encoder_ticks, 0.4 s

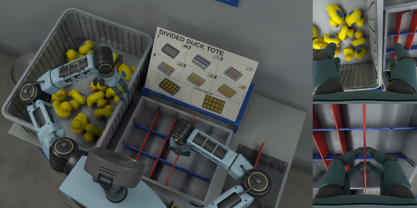R joints 88 33 -93 119 -95 87 -11, 374 -56 134, 4 0 -100, 14 -99 0, 0, tips 18 -6 130, 19 7 131, -19 7 131, -19 -6 130. L joints 70 65 -48 116 93 -115 138, 410 291 255, 0 0 -100, 0 -100 0, 112, tips 19 66 131, 19 -66 131, -19 -66 131, -19 66 131. Torso joints 594. Base. Camera -103 -261 1699, 34 23 -91, 53 -85 -1
3054,2418,994,3405,963,3040,1922,0,18,-6,130,19,7,131,-19,7,131,-19,-6,130,2842,2792,1502,3366,3102,744,3618,112,19,66,131,19,-66,131,-19,-66,131,-19,66,131,594,0,0,2048

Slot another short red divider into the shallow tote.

3040,2412,986,3385,963,3034,1909,0,18,17,116,19,-29,102,-19,-30,101,-19,29,102,2842,2792,1502,3367,3103,744,3619,112,19,66,131,19,-66,131,-19,-66,131,-19,66,131,594,0,0,2048
